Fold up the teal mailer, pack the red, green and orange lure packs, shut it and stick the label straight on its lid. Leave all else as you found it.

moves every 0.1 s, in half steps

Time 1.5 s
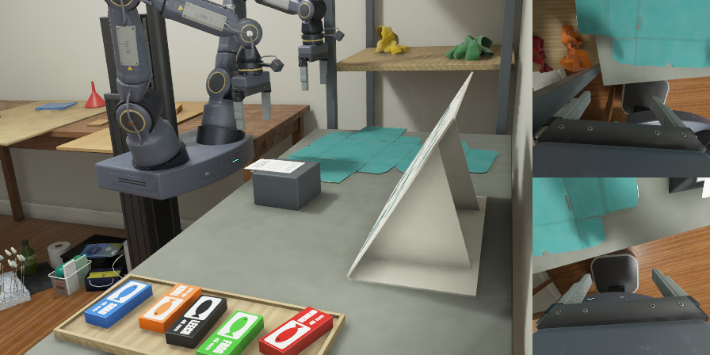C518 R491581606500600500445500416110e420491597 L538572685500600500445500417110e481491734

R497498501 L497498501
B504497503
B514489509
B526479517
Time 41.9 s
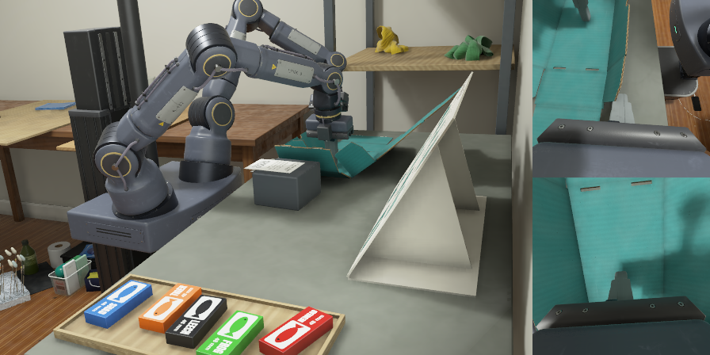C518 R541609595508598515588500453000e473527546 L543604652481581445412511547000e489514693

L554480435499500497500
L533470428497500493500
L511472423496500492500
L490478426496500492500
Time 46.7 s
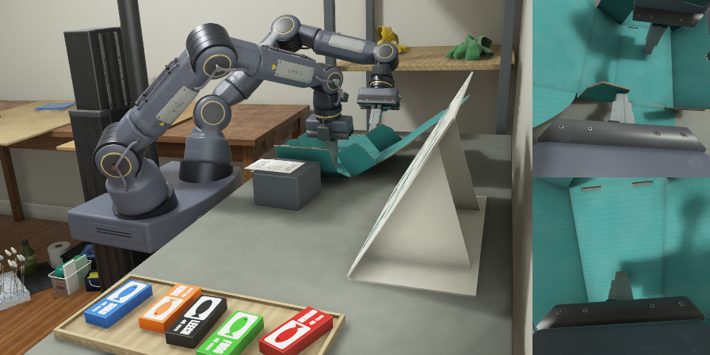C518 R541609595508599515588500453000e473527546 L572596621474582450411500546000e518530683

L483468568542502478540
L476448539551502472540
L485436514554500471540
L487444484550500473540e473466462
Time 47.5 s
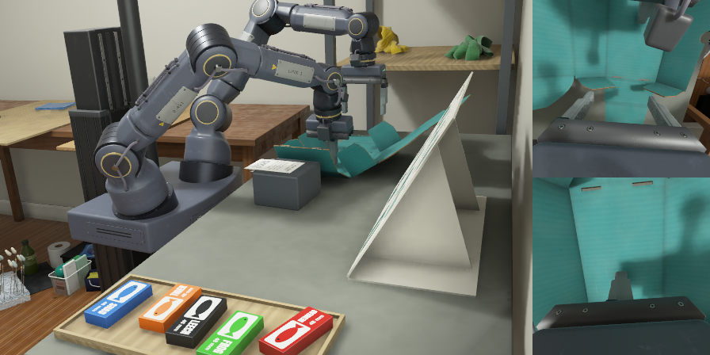C518 R541609595508599515588500453000e473527546 L566583624501600500412501547105e505515673

L496502495
hold
hold
L506504495501502503500
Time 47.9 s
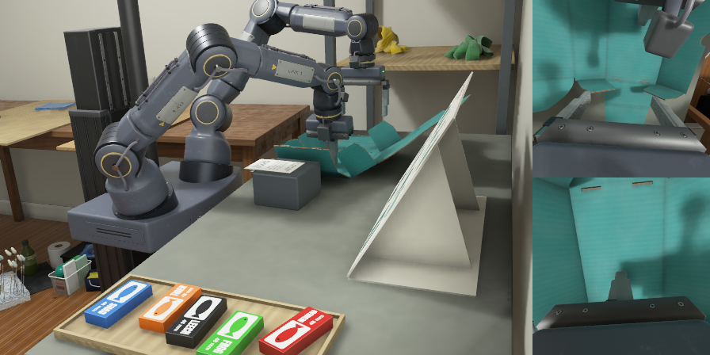C518 R541609595508599515588500453000e473527546 L566583623501600500412501547110e505515673

L512512489502502504500
L508516491507502512500
L498512499511502520500
L485508507509500516500
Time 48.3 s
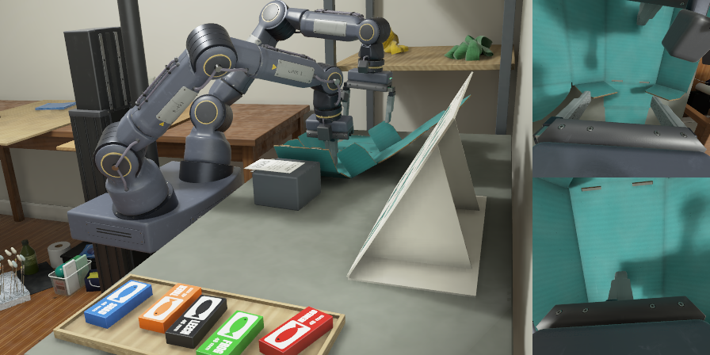C518 R541609595508599515588500453000e473527546 L567586622491599505413490548110e512519669

L471504514504500508500
L464508521504500505500
L463510523504500505500
L464512521504500508500
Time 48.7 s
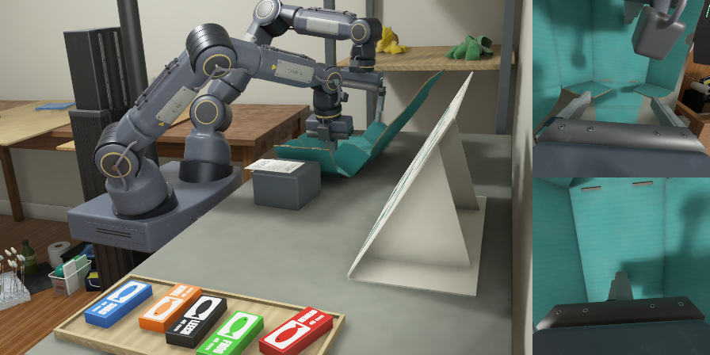C518 R541609595508598515588500453000e473527546 L561586625490599506413488548109e508516671

L465516520503500509500
L477522513498500496500
L491526506491500484478
L500526500493500488500
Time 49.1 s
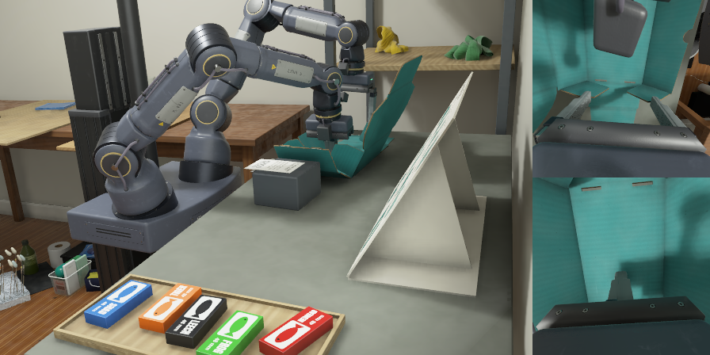C518 R541609595508598515588500453000e473527546 L557588628497600502413496549109e501513675

L504524498500498500460
L505528496502498504462
L504528498501500503460
L504528498499500502473
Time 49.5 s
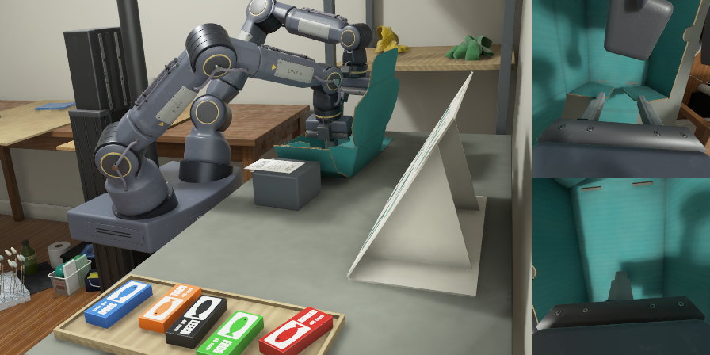C518 R541609595508598515588500453000e473527546 L558590627495600503413494548052e503514674

R497512501 L504528498498500499470
R492474502 L506528499496500492500
R487430501500504500500e477478494 L503526499495500489500
R486394503502520501500 L500522500496500492500
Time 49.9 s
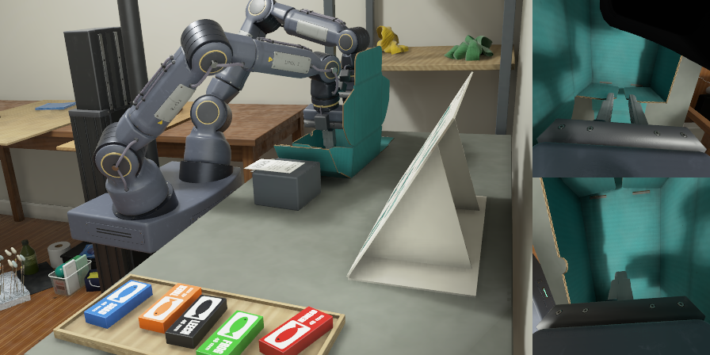C518 R539599595508599515587500450000e471525546 L559592626500600500412500548027e502514675

R486390500504540505500 L499522502
R484394499506556509500
R481400489507568512500
R471420461507574512500
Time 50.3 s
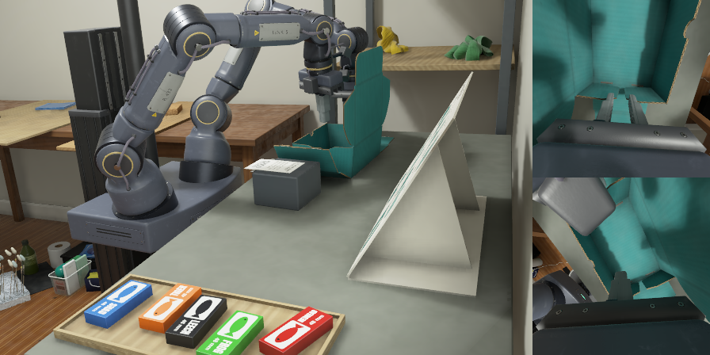C518 R535577593508598516557508418000e463517548 L560592626501600500412501548027e501513675

R463448431507574512500
R456478412507572512500
R455496406507570512500
R454502401507572512500
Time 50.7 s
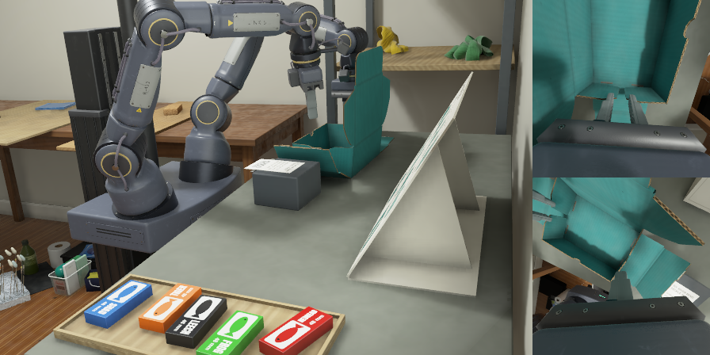C518 R526573574509598516506515401000e449510542 L560592626501600500412501548027e501513675

R455502403507572512500
R453502402505574513500
R455504406505566511500
R461514415503542507500
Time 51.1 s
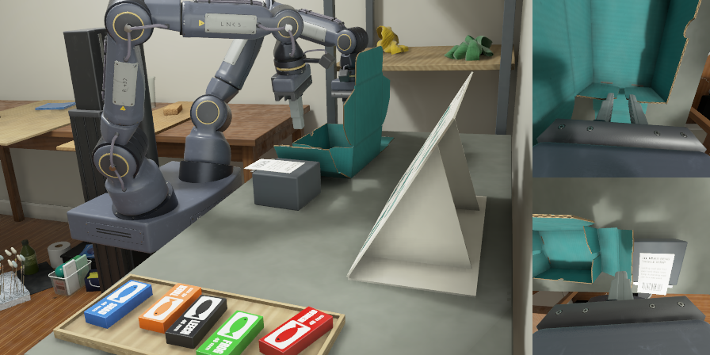C518 R517573553509598516456518412000e436507537 L560592626501600500412501548027e501513675

R470526431501516503500
R485542458
R499552487
R506550502499500502500
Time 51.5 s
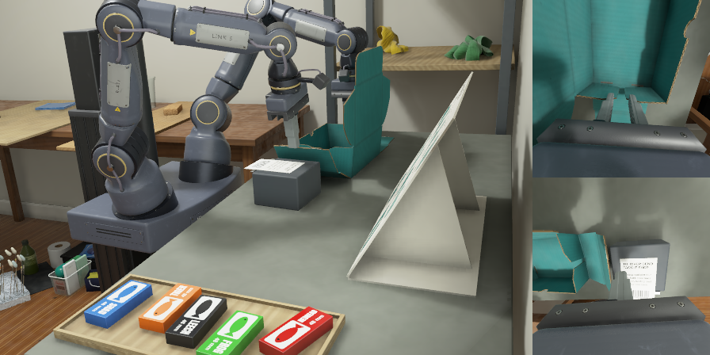C518 R514581546509598516453518414000e433507534 L560592626501600500412501548027e501513675

R508538506
R505524506
R502516504
hold
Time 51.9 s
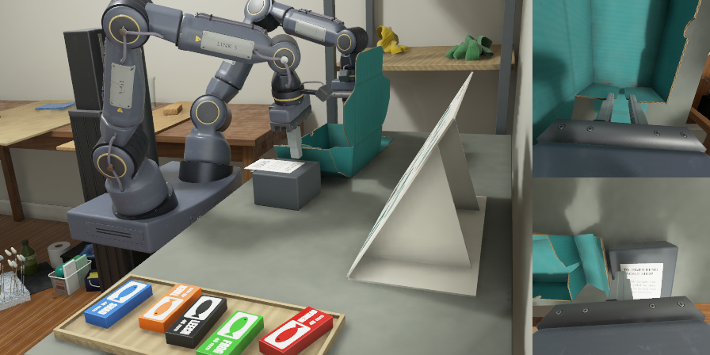C518 R515588546508598515452517414000e436508534 L560592626501600500412501548027e501513675

hold
hold
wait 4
R505496511501500498500 L499526502501500503494
R511494522505500496500 L499528502
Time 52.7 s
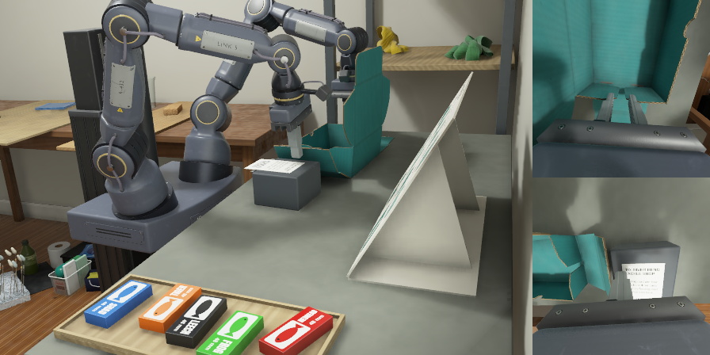C518 R516587548509598516452519414000e436508534 L560592626501600500412501548026e502513675

R521492536512500493500
R526492547518500491516 L499528502
R527494550523500487500
R524498543526500486536
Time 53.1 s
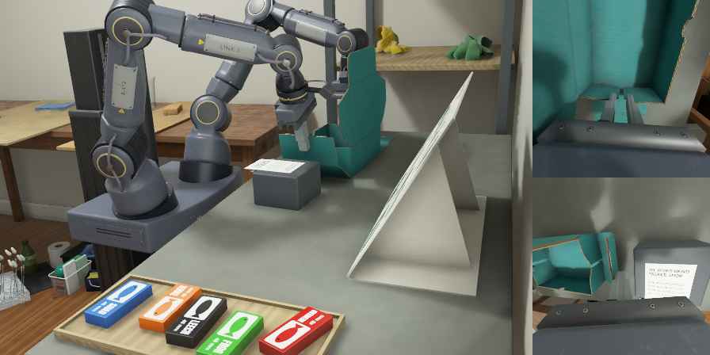C518 R521586556515595528454531417000e437509533 L559593626501600500412501548018e502514675

R522500539527500485500 L499522502
R522504539528500483540
R516506530525500485533
R511508520517500490520
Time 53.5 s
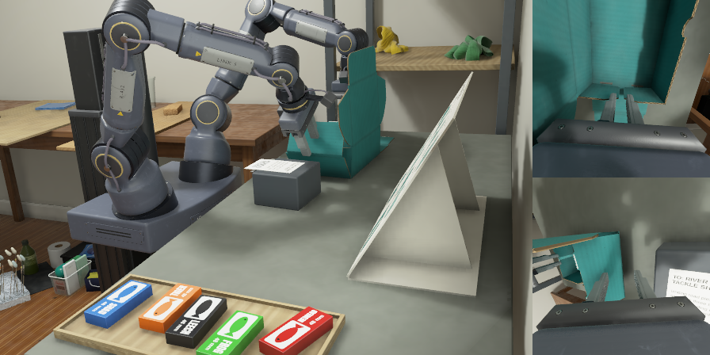C518 R525587564526585547459553426052e437510529 L559593626501600500412501548018e502514675

R508506513511500495500
hold
R501502503501500498500
hold
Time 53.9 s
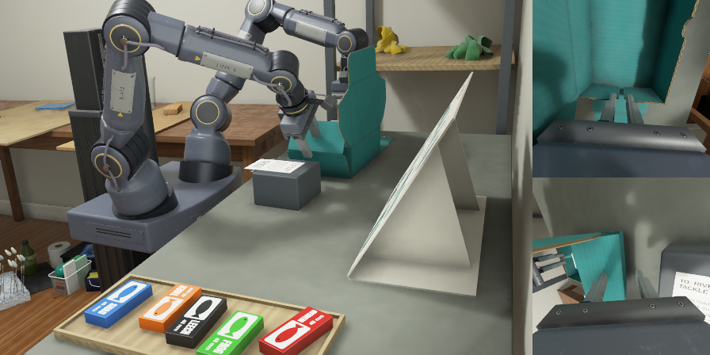C518 R526587565528582550460557428052e437511528 L559593626501600500412501548018e502514675

hold
hold
R511518520509500497518
R523530537517500492500
R522526539515500493500
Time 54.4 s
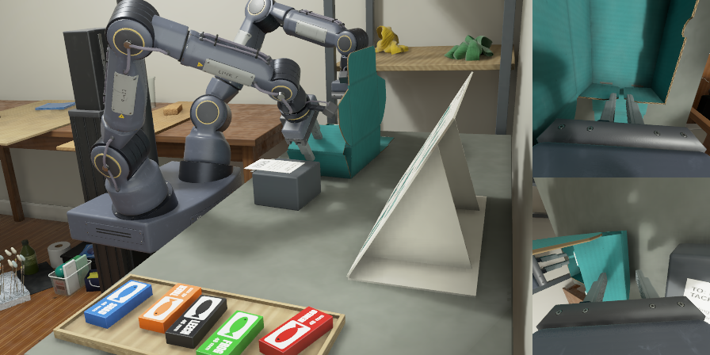C518 R527589568529579554461561431052e440513526 L559593626501600500412501548018e502514675

R519512532506500495510
R519498532498500499500
R520488535493500503489
R520486535491500506500
